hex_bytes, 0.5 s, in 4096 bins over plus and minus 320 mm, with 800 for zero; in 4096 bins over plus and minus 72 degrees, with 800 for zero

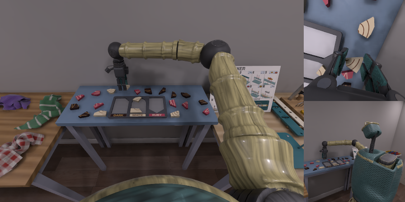R -190 500 674, 0 100 0, -2 0 100, 46. Head -16 44. Camera 566, 0 69 72, 100 0 0

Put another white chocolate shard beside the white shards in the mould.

6EB6297F48008002E7A12800800
